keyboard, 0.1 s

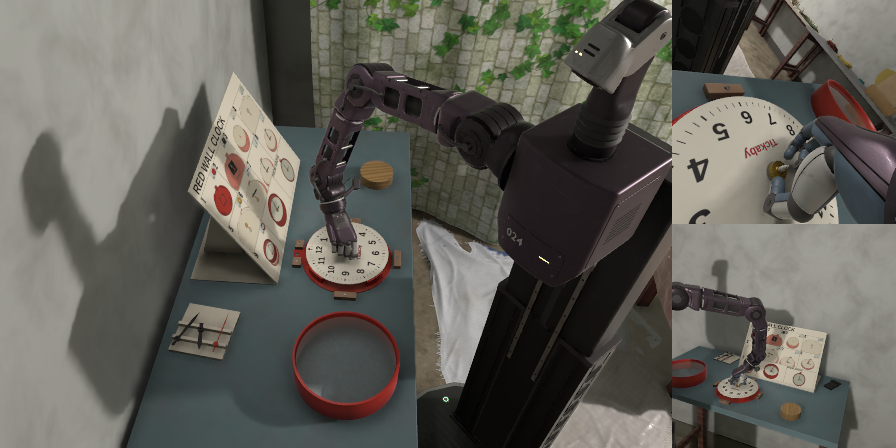R 36 1066 941, 1 100 -1, 40 -1 -92, 14, tips 14 21 90, 14 57 91, 5 37 61, -8 35 53, -18 33 49. Base. Camera 1092, 1 72 70, 100 -1 0

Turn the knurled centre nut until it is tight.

> q7 x1
